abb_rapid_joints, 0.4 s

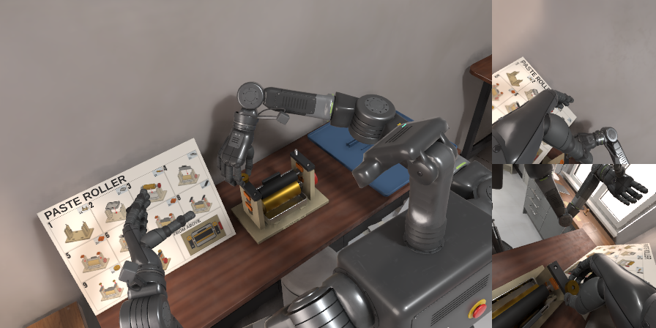R joints 106 -4 -82 46 125 -86 -64, 504 125 165, 0 -1 -100, -45 89 -1, 23, tips 15 26 124, 21 64 125, 4 64 125, -13 59 122, -28 61 109. L joints 37 37 53 129 86 -92 87, 355 368 360, 47 -88 7, -88 -47 -3, 96, tips 15 12 123, 21 -106 124, 4 -106 125, -13 -107 122, -28 -104 102. Torso joints 226. Base. Camera -253 456 1002, 66 -30 -69, -51 -85 -11
T_ROB_R: MoveAbsJ [105.8,-4.0,-82.3,46.1,125.3,-85.7,-63.5], vmax, fine, tool0;
T_ROB_R: g_MoveTo 23.0;
T_ROB_R: Set_thumb [15.0,26.0,124.2];
T_ROB_R: Set_index [20.9,63.6,125.4];
T_ROB_R: Set_middle [3.6,64.4,125.0];
T_ROB_R: Set_ring [-12.7,59.4,121.6];
T_ROB_R: Set_little [-27.7,61.4,108.9];
T_ROB_L: MoveAbsJ [37.2,37.4,53.5,129.2,86.5,-91.9,86.6], vmax, fine, tool0;
T_ROB_L: g_MoveTo 96.0;
T_ROB_L: Set_thumb [15.0,12.0,123.1];
T_ROB_L: Set_index [21.1,-105.6,124.2];
T_ROB_L: Set_middle [4.0,-106.2,125.3];
T_ROB_L: Set_ring [-12.6,-106.9,121.5];
T_ROB_L: Set_little [-28.2,-104.4,102.2];
Set_torso [225.8];
Set_base [0.0,0.0,0.0];

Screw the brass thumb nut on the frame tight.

T_ROB_R: MoveAbsJ [112.8,8.4,-92.8,75.8,110.0,-57.1,-6.3], vmax, fine, tool0;
T_ROB_R: g_MoveTo 7.1;
T_ROB_R: Set_thumb [16.1,35.0,122.7];
T_ROB_R: Set_index [21.1,59.3,124.0];
T_ROB_R: Set_middle [4.5,61.1,124.2];
T_ROB_R: Set_ring [-12.6,59.2,121.6];
T_ROB_R: Set_little [-27.8,61.9,108.9];
T_ROB_L: MoveAbsJ [37.1,37.3,53.6,129.2,86.5,-92.0,86.4], vmax, fine, tool0;
Set_base [0.0,-0.1,0.0];
